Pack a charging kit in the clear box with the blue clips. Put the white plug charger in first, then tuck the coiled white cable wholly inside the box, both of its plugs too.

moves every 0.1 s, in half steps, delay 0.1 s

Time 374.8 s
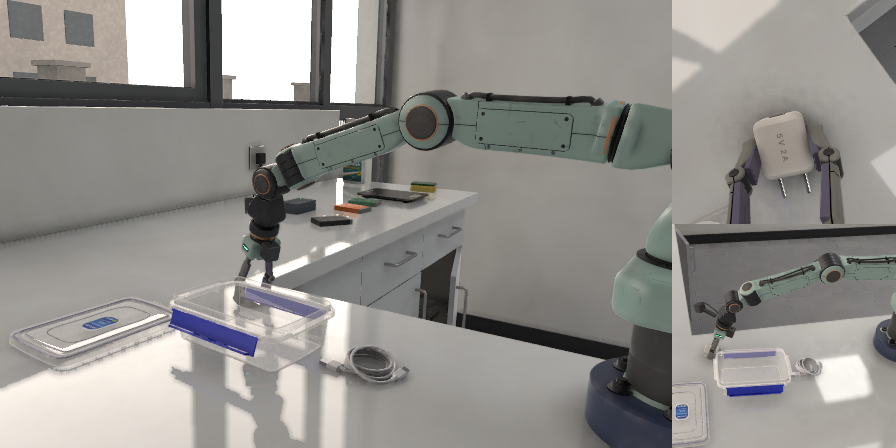C512 R468578471481595525579500561036e529505422

R498448499500498500500
R498428496500494500500
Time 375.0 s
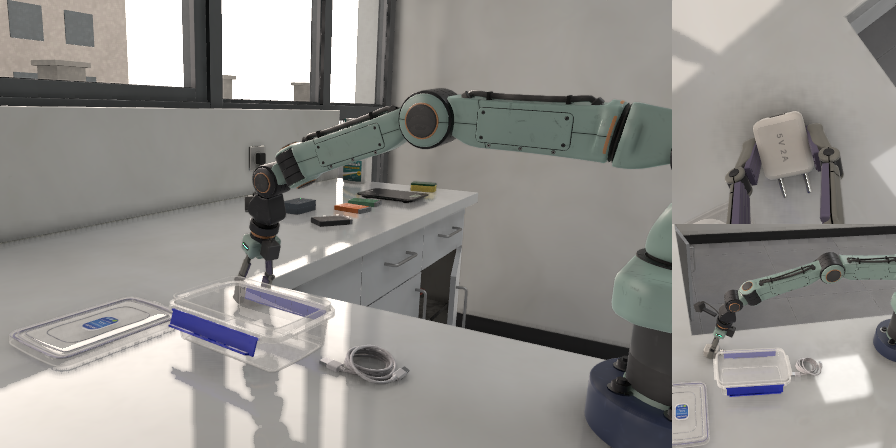C512 R468577471482595525579500561036e529504422

R499416492500490500500
R498414489500486500500
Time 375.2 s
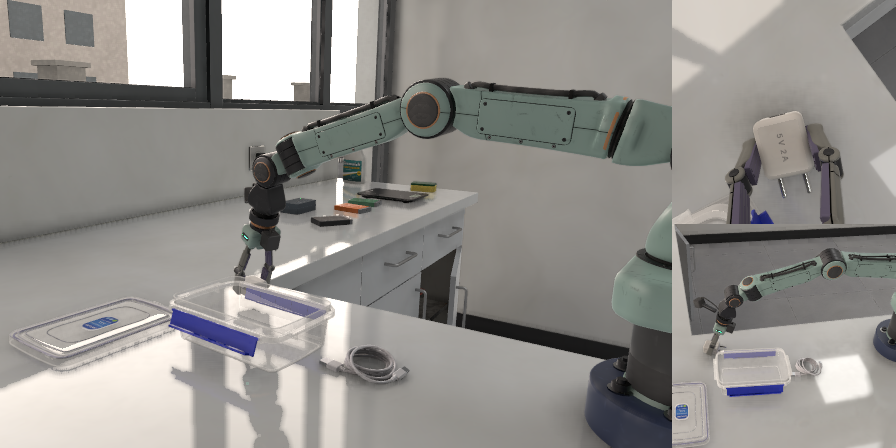C512 R468572471481595525579500561036e529500421

R500426487498484499500
R498444489498486499500
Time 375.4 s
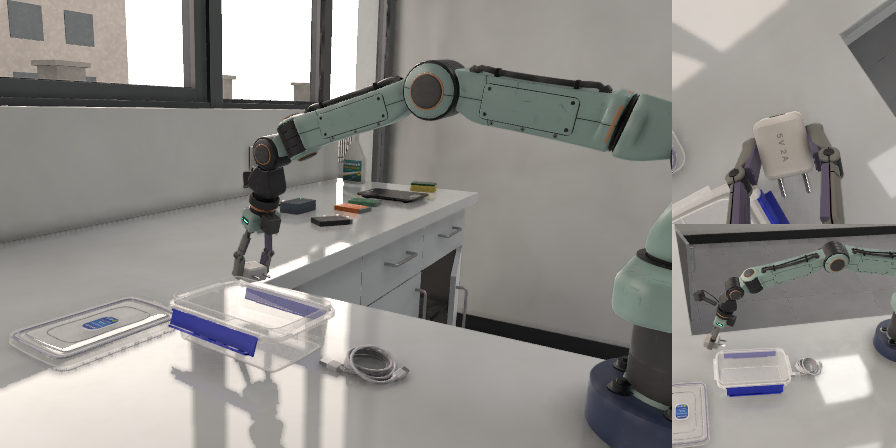C512 R468565470480595524577500564036e530495421

R499466492
hold
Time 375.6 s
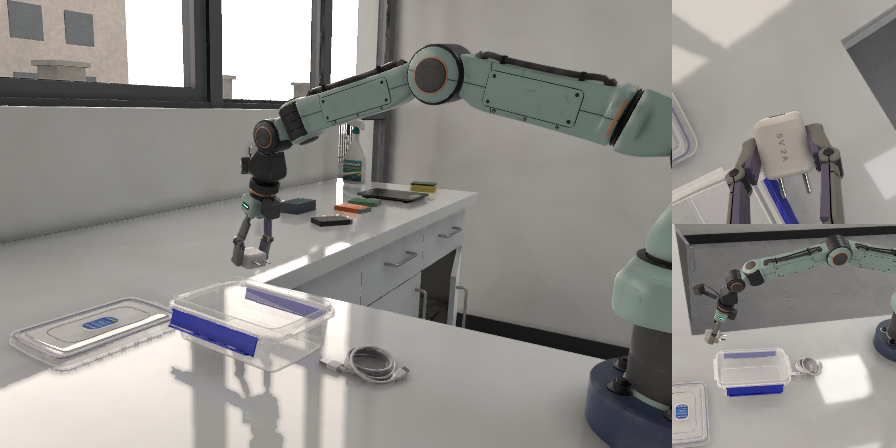C512 R468560469480595523574500567036e531491420

hold
hold
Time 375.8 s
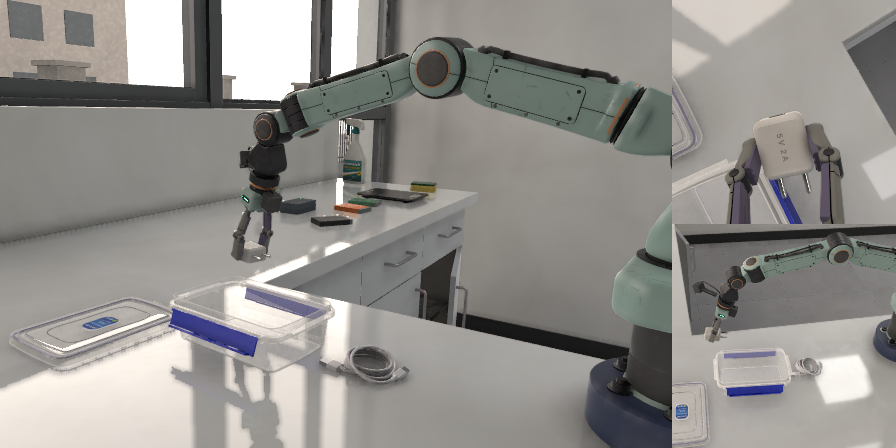C512 R468558469479595522573500569036e531490420

hold
R498496486500498500500
R496494469500494500500
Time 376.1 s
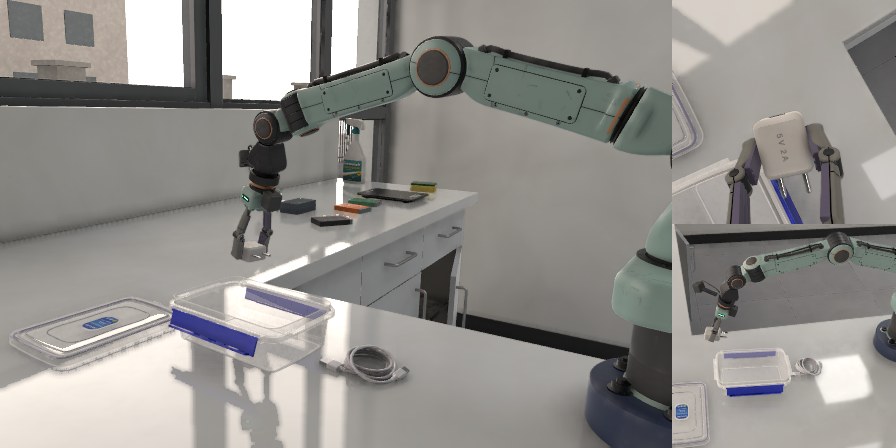C512 R468558469479595522573500569036e531490420

R492490444500488500500
R490490420500484500500
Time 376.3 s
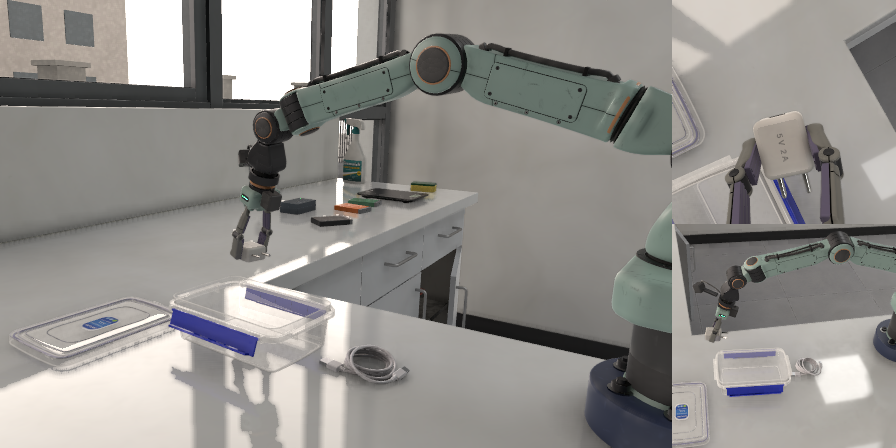C512 R467558467479595522572500569036e531489419

R485490396500480500500
R484496381500478500500
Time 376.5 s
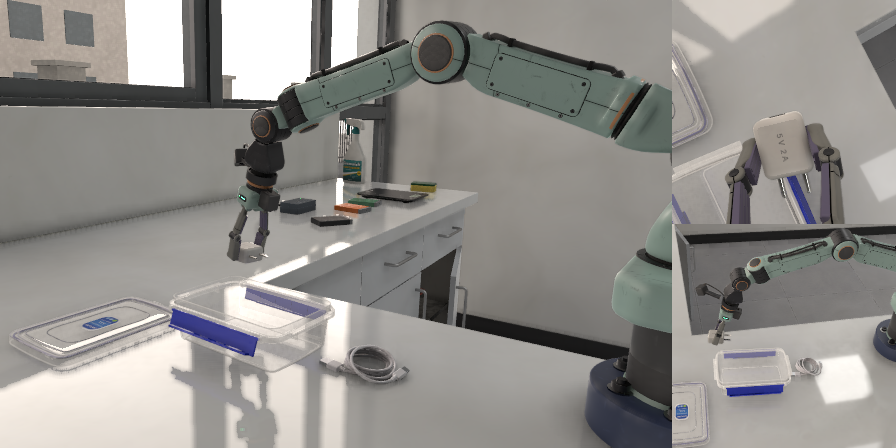C512 R467557462478595521569500572036e531485416

R484520384500478500500
R487548398500482500500
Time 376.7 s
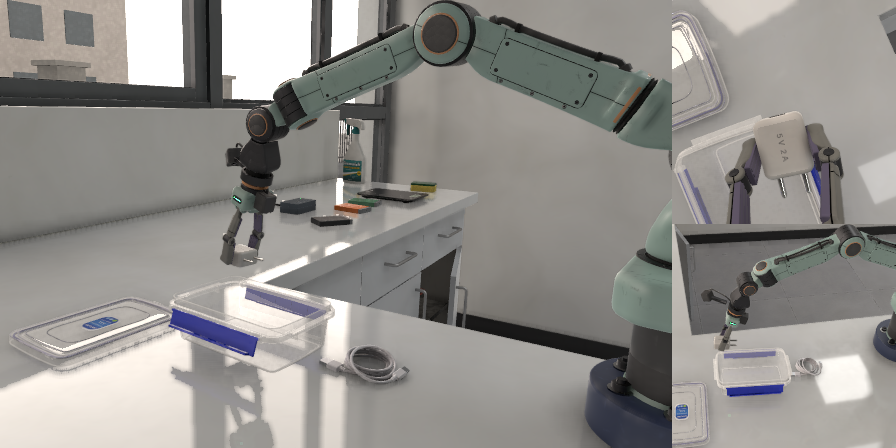C512 R465556454477595520565500576036e530481412

R491576428499486502500
R494590458
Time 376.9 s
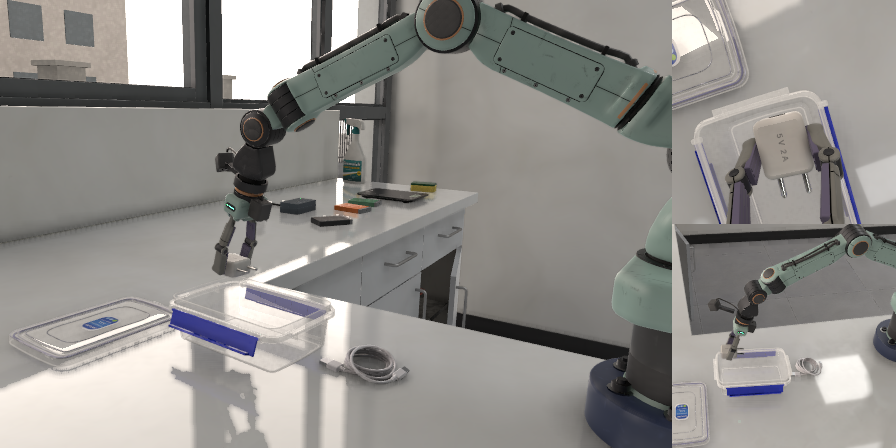C512 R464558445476595519561500579036e529479408

R497584480
R500572493
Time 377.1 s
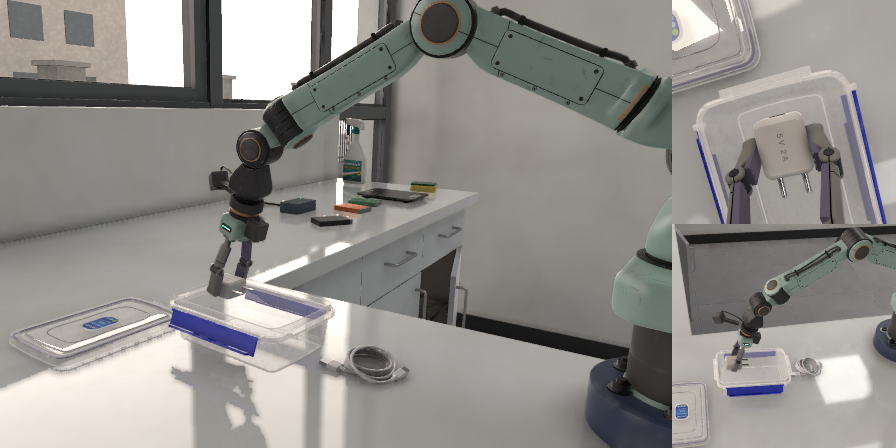C512 R464565440475595518559500581036e528481406

R500554497
R500542500500500500513
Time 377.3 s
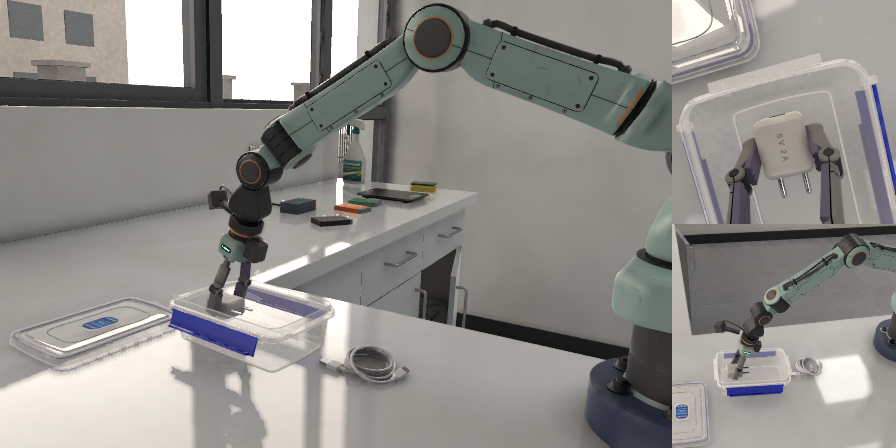C512 R463571439475595518558500581036e526484407

R500528500
hold
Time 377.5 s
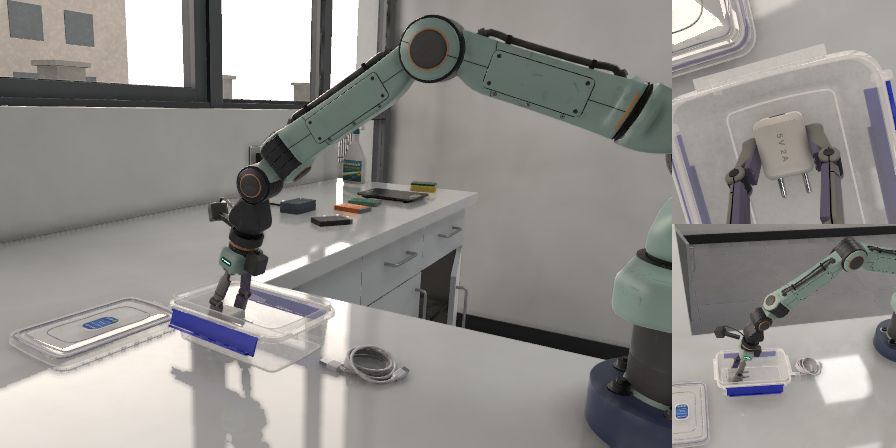C512 R464575439475595517558500581036e526487407

hold
hold
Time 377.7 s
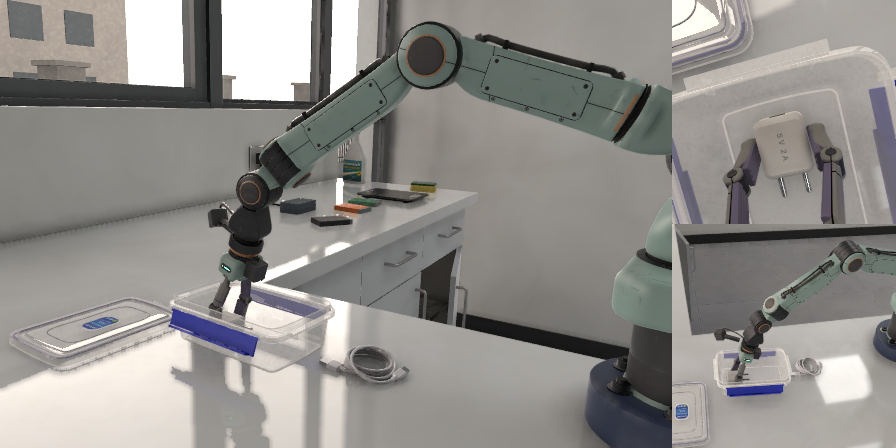C512 R463577439475595518558500581044e525488407

hold
hold
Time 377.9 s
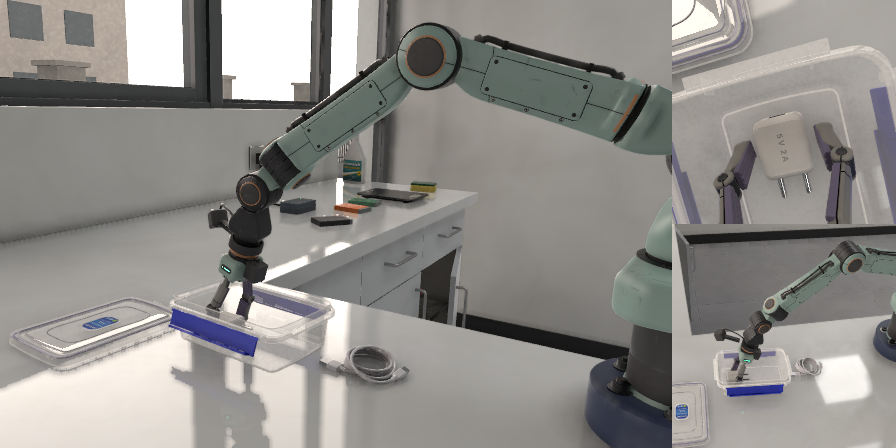C512 R463577439475595518558500581049e525488407

hold
R500486500
R500468500
R500446500
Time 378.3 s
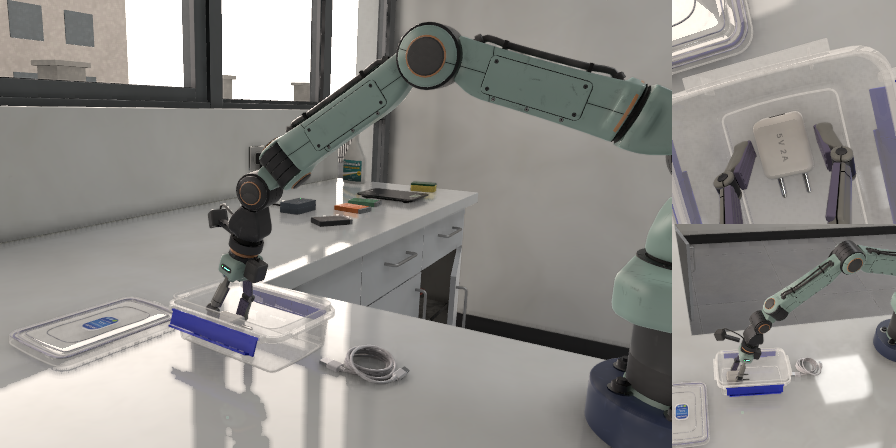C512 R463576439475595518558500581049e525488407

R503428500
R509408494501498498500
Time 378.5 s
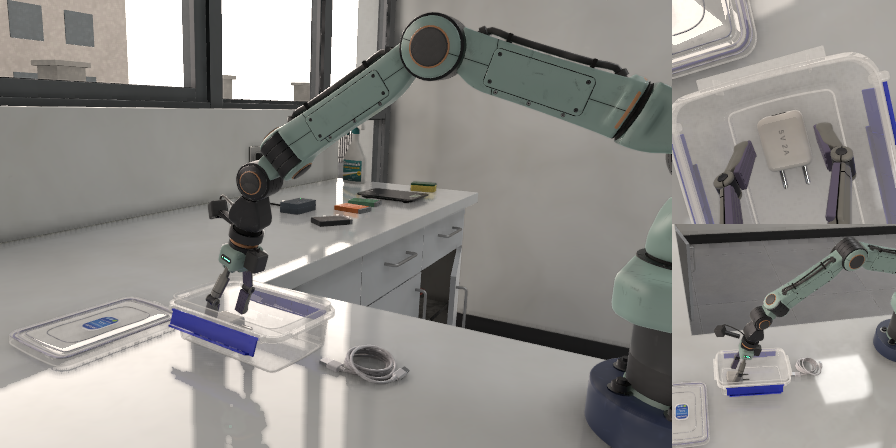C512 R463572439475595518558500581049e526486407

R521400486501496496496
R547412467497490490500
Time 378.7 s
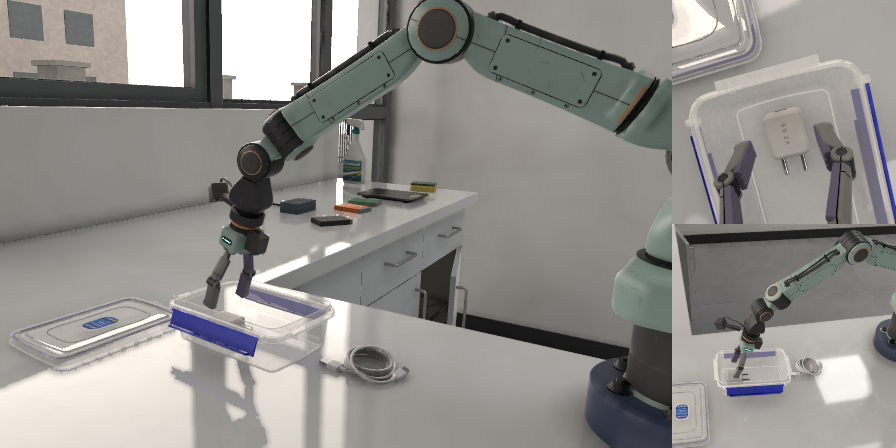C512 R464565439475595518558500582049e527482406

R574436451495484486493
R597470433492480481500
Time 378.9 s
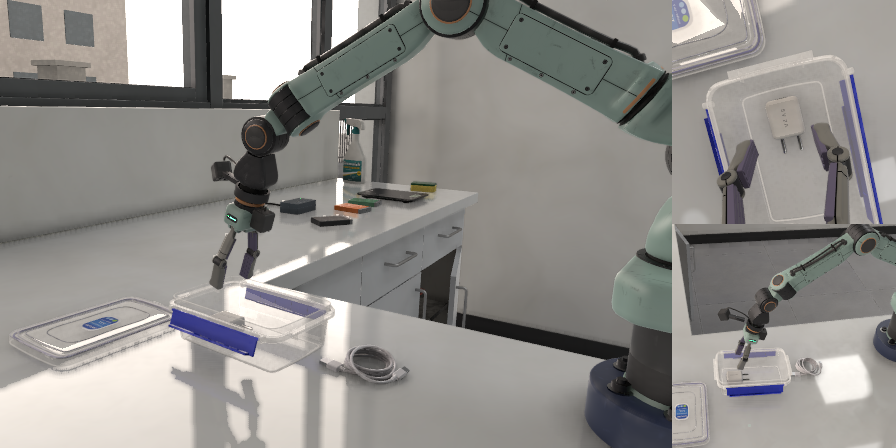C512 R467558437477596517556499583043e530475405

R611494425493478480496
R617512420491476478500
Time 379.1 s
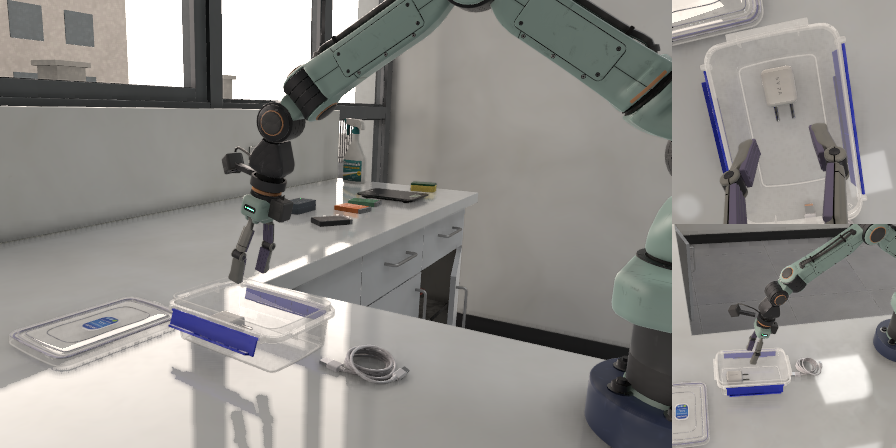C512 R475555432480597514551498586040e534468402

R620518420490474477497e535450464
R620522420490474477500e532456467
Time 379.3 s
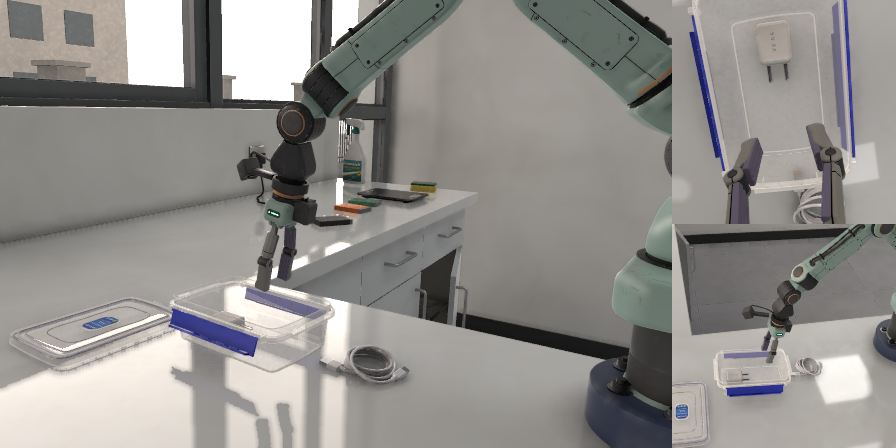C512 R484556426485598511546497589037e537463400

R619522421488474479500
R609520427490476480500
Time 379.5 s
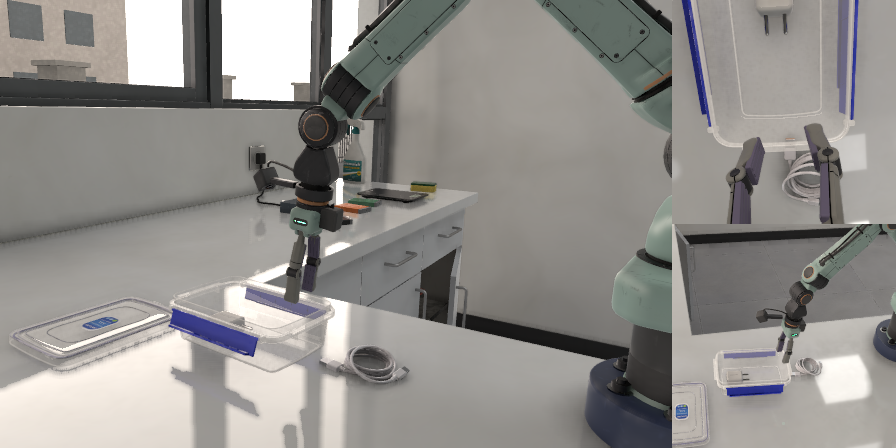C512 R493558419490599507539498592035e540460397

R599518434490480483497
R577514447492484487500
